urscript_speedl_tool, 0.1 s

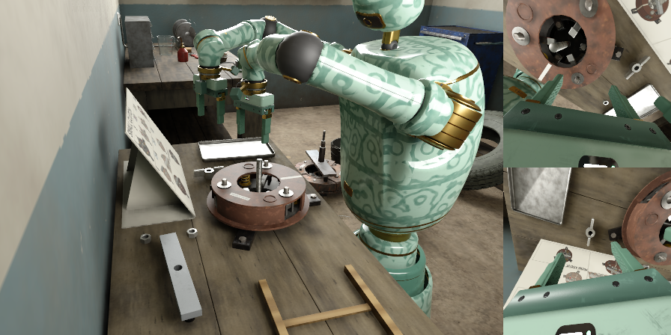R -121 376 1128, -1 100 0, 69 1 -72, 86. L 10 384 994, 0 100 0, -70 0 72, 86. Base. Camera 582, 1 44 90, 100 -2 0

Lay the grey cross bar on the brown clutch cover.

speedl(in_tool([0.000, 0.000, 0.000, 0.00, 0.00, 0.00]), a=5) # right
rq_move(56) # right
speedl(in_tool([0.000, 0.000, 0.000, 0.00, 0.00, 0.00]), a=5) # left
rq_move(56) # left
set_base([0.042, -0.010, -0.16])
